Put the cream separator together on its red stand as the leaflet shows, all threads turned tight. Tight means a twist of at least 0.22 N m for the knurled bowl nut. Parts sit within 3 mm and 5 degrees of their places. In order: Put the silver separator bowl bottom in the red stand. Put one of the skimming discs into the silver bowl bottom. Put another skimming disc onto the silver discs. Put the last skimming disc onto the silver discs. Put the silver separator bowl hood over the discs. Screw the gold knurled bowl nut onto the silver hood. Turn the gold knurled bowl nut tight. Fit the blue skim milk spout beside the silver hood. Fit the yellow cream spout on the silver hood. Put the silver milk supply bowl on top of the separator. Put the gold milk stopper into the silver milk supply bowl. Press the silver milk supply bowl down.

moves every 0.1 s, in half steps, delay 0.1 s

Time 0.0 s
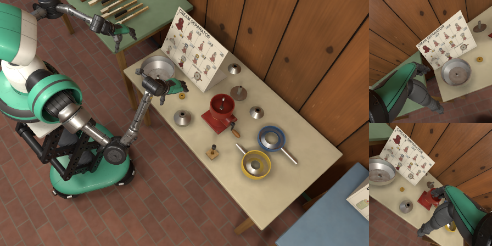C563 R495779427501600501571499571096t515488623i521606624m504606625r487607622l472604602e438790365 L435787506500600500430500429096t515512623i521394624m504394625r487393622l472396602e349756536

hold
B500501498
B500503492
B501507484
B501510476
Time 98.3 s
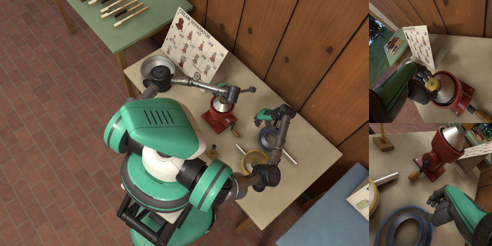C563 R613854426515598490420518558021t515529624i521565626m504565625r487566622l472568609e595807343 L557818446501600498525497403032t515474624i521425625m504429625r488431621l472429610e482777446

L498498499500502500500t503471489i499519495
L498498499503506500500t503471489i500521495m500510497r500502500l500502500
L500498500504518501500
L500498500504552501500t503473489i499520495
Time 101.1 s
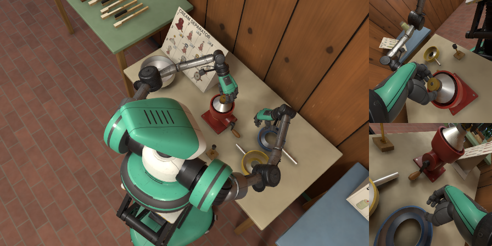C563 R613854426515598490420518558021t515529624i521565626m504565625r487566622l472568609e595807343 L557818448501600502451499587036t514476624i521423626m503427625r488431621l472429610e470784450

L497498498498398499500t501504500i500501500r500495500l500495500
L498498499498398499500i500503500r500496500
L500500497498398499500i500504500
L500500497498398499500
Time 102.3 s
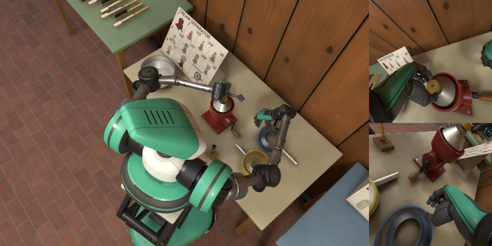C563 R614854426515598490420518558021t515529624i521565626m504565625r487566622l472568609e595807343 L557818448502600499474499403040t515481624i521426626m504426625r488425622l472423610e468785451

L500500497499416502500t501500500i500506500m500505500r500505500l500503499
L498498499499452502500
L496496502500480500500i500506500m500505500r500505500l500504500
Lt500496500m499500500r500503500l500505500
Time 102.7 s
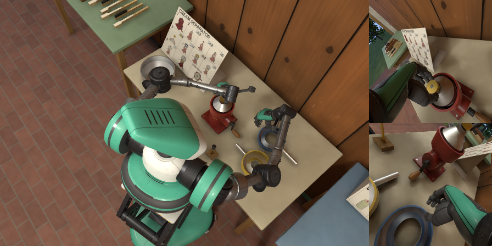C563 R614854426515598490420518558021t515529624i521565626m504565625r487566622l472568609e596807343 L557818447503600499523498403036t515482624i521431626m504430625r488430621l472426609e481779446

Lt501483497i500508498m500503499r500505500l500507500
Lt502474494i500512496m500505498
Li499512496
L499500502500502503500t502474492i499515495m500505498
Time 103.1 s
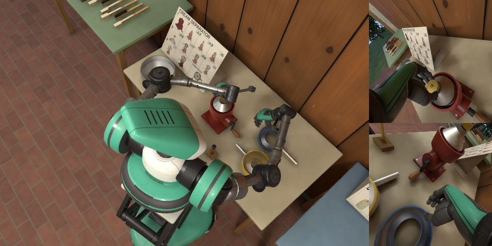C563 R614854426515598490420518558021t515529624i521565626m504565625r487566622l472568609e595807343 L557818447503600499524498403031t515478624i521432626m504432625r488434622l472432609e481779446

L499498502503506507500t503473492i499516495
L500498503504530505500t503471491i499519495m500507498r500503500l500503500
L500500503502566501500t503473492i499518495
L499498502500592500500t502475492i500517495r500502500
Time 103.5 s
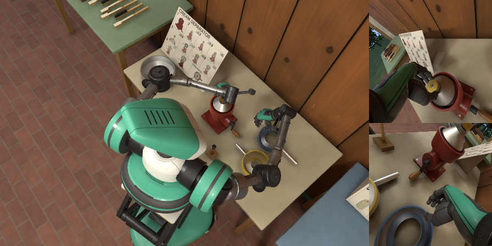C563 R614854426515598490420518558021t515529624i521565626m504565625r487566622l472568609e595807343 L558818447499600500515500401030t515477624i521432625m504432624r488436621l472434609e481778446

L498498503500600500500t502478494i500514496m501505498
L499500502502600501500t501481496i500512497m501504499
L499500502502600501500t500483496i499511497
L499500502500602500500t500485496i499510497m500503499
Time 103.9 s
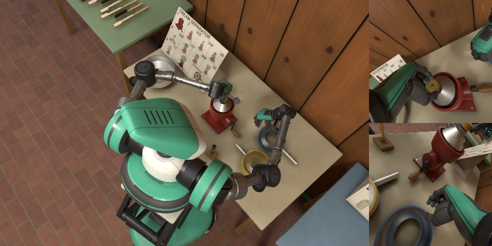C563 R613854426515598490420518558021t515529624i521565626m504565625r487566622l472568609e595807343 L557818447499600500447500415030t516477624i521432626m504433625r488438621l472436609e464778453

L497500500500602497500t500487497i500509498
L497498500500602497500i500511497m500503499
L498500503500600500500t499484497i500514497m500505499
L499500502500600500500t500483496i499515496m500505498
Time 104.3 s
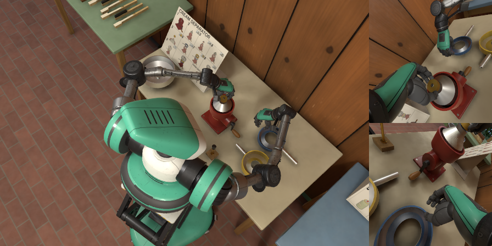C563 R614854426515598490420518558021t515529624i521565626m504565625r487566622l472568609e595807343 L557818447499600501401499483031t516477624i521430626m504432625r488438621l472436609e452780455

L499498502501600498500
L498500503501600498500t499484496i499514496
L499500502500602500500t499485496
L499500502500602500500t499486497i500514497
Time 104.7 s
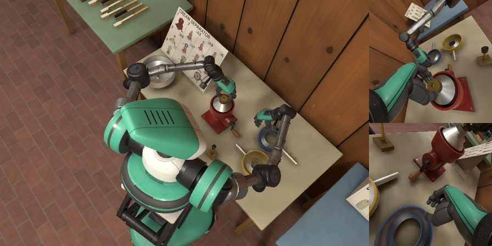C563 R614854426515598490420518558021t515529624i521565626m504565625r487566622l472568609e596807343 L557818447500600502416499554030t516476624i521430626m504432625r488438621l472436609e456783454

L499500502498600499500
L499500502500600500500t499485496i499515496
L500500500500496500500
hold
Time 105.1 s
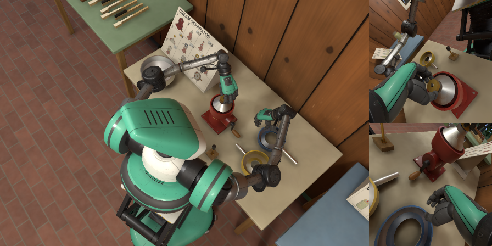C563 R614854426515598490420518558021t515529624i521565626m504565625r487566622l472568609e595807343 L558818447501600501466499594031t515477624i521431626m504432625r488438621l472436609e474782449

Li499512497m501504499
hold
hold
L499498502499514502500t502484496i499514496
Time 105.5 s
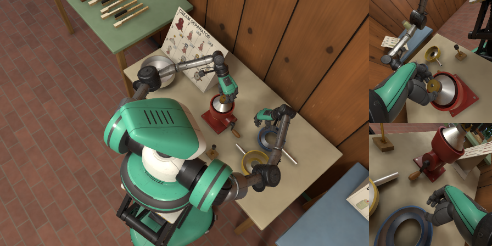C563 R614854426515598490420518558021t515529624i521565626m504565625r487566622l472568609e595807343 L558818447501600501448500585031t514477624i521431626m504432625r488438621l472436609e468784451

L499498502498528503500t503474493i499518495m500508498
L499500502499532502500t504469490i499522493m500510497
L500500500502532501500t504468489i499523493m500510497e532484489
L500500500502532501500i499524492m501511496r500501500l500501500
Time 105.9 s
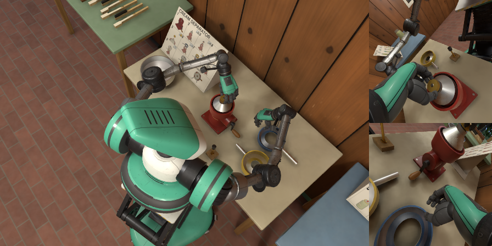C563 R614854426515598490420518558021t515529624i521565626m504565625r487566622l472568609e595807343 L558818447500600500462500592030t515476624i521431626m504432625r488438621l472436609e473783449

L500500500500528500500
L497500500500518500500
hold
hold
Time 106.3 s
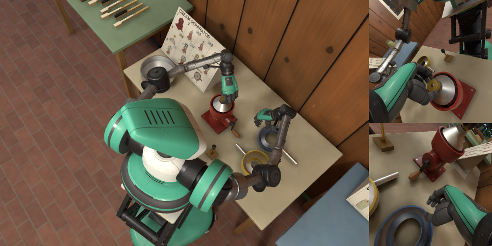C563 R614854426515598490420518558021t515529624i521565626m504565625r487566622l472568609e596808343 L558818447501600500481500598029t515476624i522431626m504432625r488439621l472437609e479780447

Lt502475493i498518495m500508498
L498500499500504500500t501491498i499506499m500503499
L500500500500512500500t500499500i501500500m500501500
L500500500502526501500t500499500i501501500
L498500499502534501500t500499500i500501500m501500500r500499500l500499500
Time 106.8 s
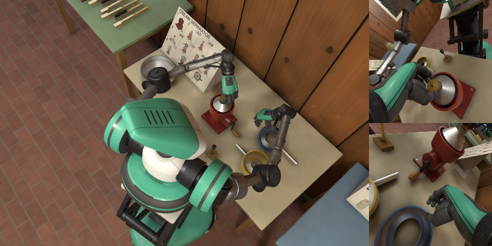C563 R614854426515598490420518558021t515529624i521565626m504565625r487566622l472568609e596808343 L558818447501600500485500599032t515477624i522430626m504431625r488439621l472437609e481780446

Lt500500499i500500499m500499500r500498500l500498500
L497502498500496500500t500503499i500496499m500495499r500495500l500495500
L497502498500454500500t500505499i500494499m500493499r500490500l500489500
L498500499500418500500t500504500i499496500m500495500r500490500l500489500
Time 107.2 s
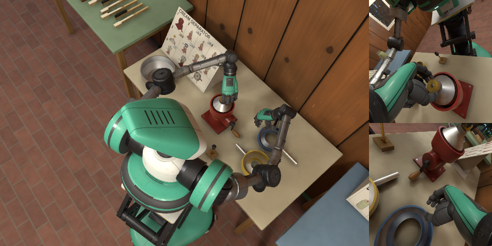C563 R614854426515598490420518558021t515529624i521565626m504565625r487566622l472568609e596808343 L557818447500600500498500600035t515479624i522428626m504429625r488436621l472435609e484779444

L499498502498402499500t500501500i499499500m500499500r500492500
L500496500498398499500i499501500
L500496497500396500500t500498500m500501500
L500498497500398500500i500501500
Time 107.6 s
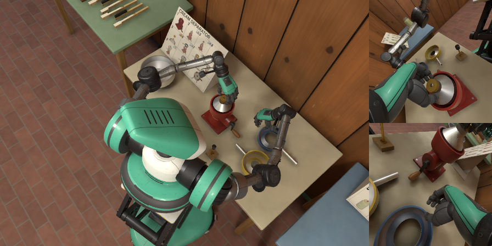C563 R613854426515598490420518558021t515529624i521565626m504565625r487566622l472568609e595808343 L557818447499600501436499577042t515482624i521425625m504425625r488426622l472424609e466785451

L501498498501398498500t500499501
L501498498500398497500
L500498497500400497500
L500498497498400499500
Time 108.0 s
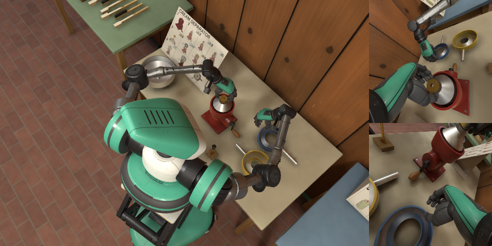C563 R614854426515598490420518558021t515529624i521565626m504565625r487566622l472568609e596808343 L557818447497600501402497521041t515481624i521425625m504426625r488425622l472424609e453785454

L501498498498398499500
L501498498500398500500
L501498498500398500500
L501498498500398500500
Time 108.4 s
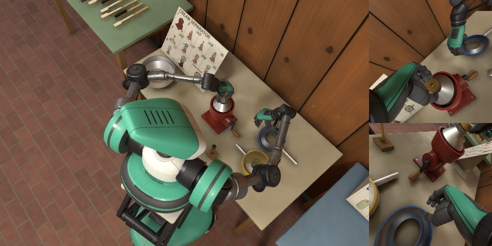C563 R613854426515598490420518558021t515529624i521565626m504565625r487566622l472568609e596808343 L557818446499600498420498440040t515481625i521425625m504426625r488425622l472424609e456784454

L500498500502400501500
L500500500500400503500
L500500497499398502500
L500500497499414502500t500494500i500505500m500504500r500505500l500506500
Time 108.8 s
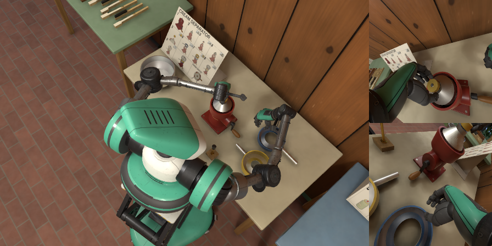C563 R614854426515598490420518558021t515529624i521565626m504565625r487566622l472568609e596807343 L557818447501600498482498402040t515481625i521426625m504426625r488425622l472424609e473785449

L500500497500450503500
L497496500502478501500t500494500i500499500m500504501r500505500l501505500
Lt500500499i500498500m500501501r500504500
Lt501488497i499508499m500502499r500504500l500502500
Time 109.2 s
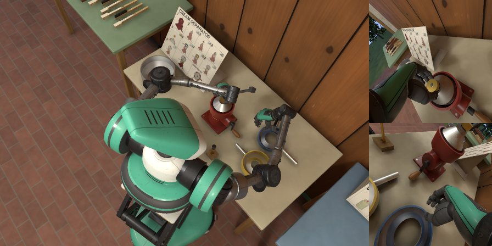C563 R614854426515598490420518558021t515529624i521565626m504565625r487566622l472568609e596807343 L558818447502600499523498403034t515477625i521428626m504429625r488429622l472429609e482778446

Lt502477493i499514497m500505497l500502500
Lt501479494
L500498500499502502500t501478494i500513497m500505499
L500498500502508504500m500505499
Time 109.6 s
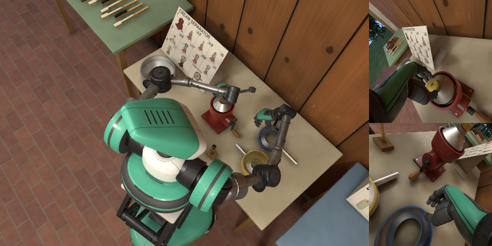C563 R614854426515598490420518558021t515529624i521565626m504565625r487566622l472568609e596808343 L557818446502600498525498403031t516475624i521428625m504430625r488434621l473432609e482778446

L500498500503528502500t501478494i499514497
L499498502502562501500i499513497
L499498502500590500500i499514497m501506498
L499498502500600500500
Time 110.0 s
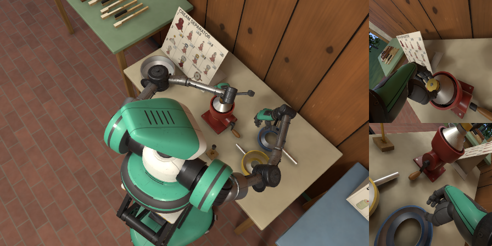C563 R614854426515598490420518558021t515529624i521565626m504565625r487566622l472568609e596808343 L557818446500600499501499400030t515474624i521428626m503430625r488434621l473432609e478777448

L499500502500600500500
L502500501500600500500
L500498500500600500500t502480494i499513497
L500498500498600499500
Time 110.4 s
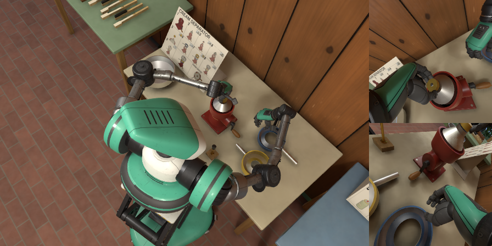C563 R613854426515598490420518558021t515529624i521565626m504565625r487566622l472568609e596807343 L557818446498600500433499425030t514474624i521428626m504430625r488434621l473432609e460778454

L501500498498602499500t503481494i499512497m500505498
L501498498498600499500t503481495
L501498498498600499500
L501498498501600498500t503480494i500513497m501506498
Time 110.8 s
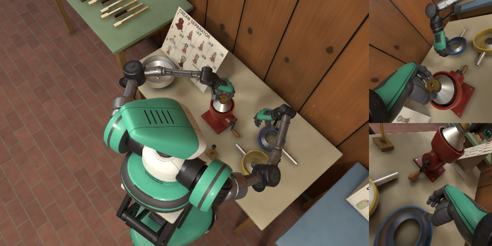C563 R613854426515598490420518558021t515529624i521565626m504565625r487566622l472568609e596808343 L557818447498600500400498491030t515474624i521428625m504430625r488434621l473432609e451780455

L501498498501600498500
L501498498500600500500
L501498496500600500500
L501500496500602500500
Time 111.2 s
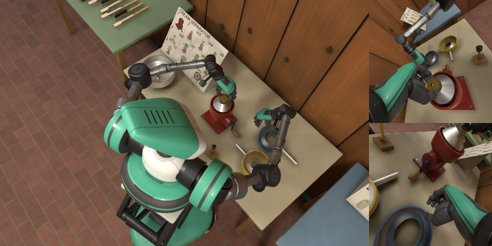C563 R614854426515598489420518558021t515529624i521565626m504565625r487566622l472568609e596808343 L557818447499600501420499560030t515474624i521428625m504430625r488434621l473432609e459783453

L500500497500602500500
L498500496500602503500
L498500496500580503500t501488497i499507498m500503499
L498500496502538501500t500499500i500501500m500501500
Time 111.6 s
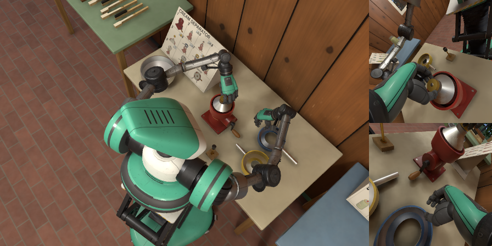C563 R614854426515598489420518558021t515529624i521565626m504565625r487566622l472568609e596807343 L557818447501600500483500599030t515475624i521429625m504430625r488434621l473432609e479781447

L497500500502488501500t500501500i500499500m500499500r500499500l500499500
L496502502502440501500i500498500m500497500r500498500l500498500
L498502503500410500500t500501500i500497500m500497500r500497500l500497500
L499500502500400497500t500502500i500497500m500497500r500497500l500497500
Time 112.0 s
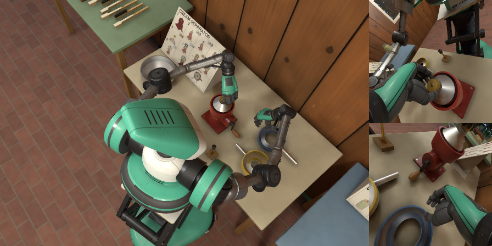C563 R614854426515598490420518558021t515529624i521565626m504565625r487566622l472568609e595808343 L558819447501600501480499598034t515477624i521427625m504429625r488433621l473431609e479782447

L497498500500398497500r500497500l500497500
L497498500500398497500t500503500r500496500l500496500
L498498499500398497500i500501500r500495500l500495500
L498500499500398497500
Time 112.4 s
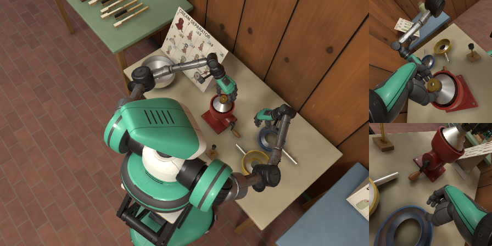C563 R614854426515598490420518558021t515529624i521565626m504565625r487566622l472568609e596808343 L557819447501600502418500558039t515479624i521424625m504426625r488429622l473427609e459787453

L498498499500398497500
L500498497500398497500
L501500498498398499500
L503500500498400499500
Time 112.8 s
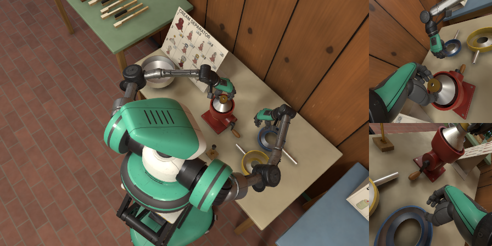C563 R613854426515598490420518558021t515529624i521565626m504565625r487566622l472568609e596807343 L557819447501600502400501495040t515481624i521426625m504426625r488425622l473423609e451786454

L500498500501400498500
L500498500501398498500
L500498500500398500500
L500500500500398500500
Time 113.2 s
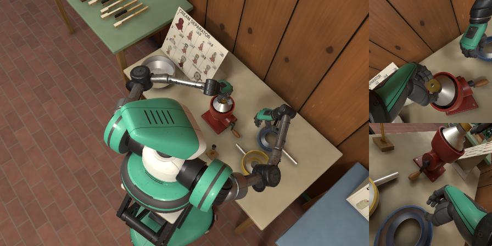C563 R614854426515598489420518558021t515529624i521565626m504565625r487566622l472568609e596807343 L557819447502600501438501422040t515481624i521426625m504426625r488425622l473423609e461786452

L500500500500398500500
L500500497500400500500t500497500i500502500m500501501r500502500l500502500
L500498497500428500500t500499500i500505500m500504501r500505500l500505500
L498494503502462501500m500505500r500505500l500505500
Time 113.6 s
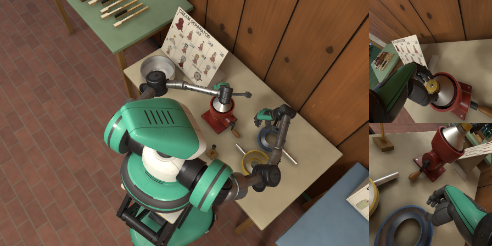C563 R614854426515598489420518558021t515529624i521565626m504565625r487566622l472568609e596808343 L558819447503600500508500400039t515480624i521426625m504426625r488426622l473424609e478785446

L496498502499486502500i500505500m500505500r500505500l500505500
Lt501489498i499504499m500502499r500505500l500505500
L498498499500500500500t502476494i499510497m500504498
Lt503465488i499516495m500507497
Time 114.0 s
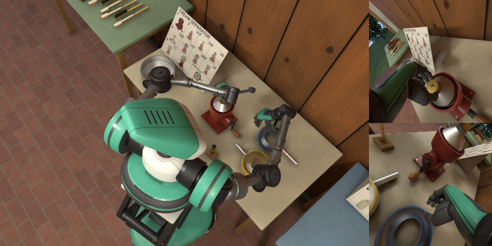C563 R614854426515598490420518558021t515529624i521565626m504565625r487566622l472568609e596808343 L557819447502600501525500403033t515479624i521431625m504432625r488432622l472430609e482778446

L499498502t503468489
L500498503500504503500i499519495m501508498r500502500l500502500
L500498503499512504500t503471491i499518495
L499498504499542504500t503474492i500515496m501507498
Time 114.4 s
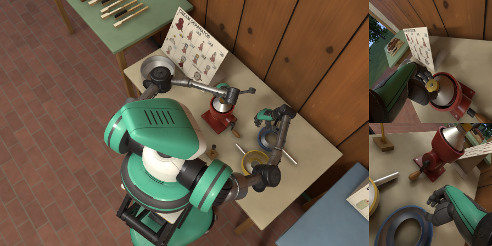C563 R614854426515598490420518558021t515529624i521565626m504565625r487566622l472568609e596808343 L557819447502600501524501403029t515476624i521430625m504432625r488435622l472433609e482778446

L500498503499576502500t502478494i500513497m500506498
L499498502500596500500t502482495i500510497m500505498
L499498502500602500500t502484497i500509498m500504499
L499498502500602500500t501486497i500508498m500503499
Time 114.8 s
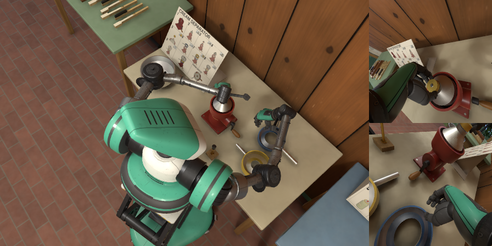C563 R614854426515598490420518558021t515529624i521565626m504565625r487566622l472568609e596808343 L557819447500600500486500401030t514476624i521430625m504432625r488436622l472434609e471777451

L499498502500600500500i499510498
L500498500500600500500
L500498500501602498500
L499498502501602498500
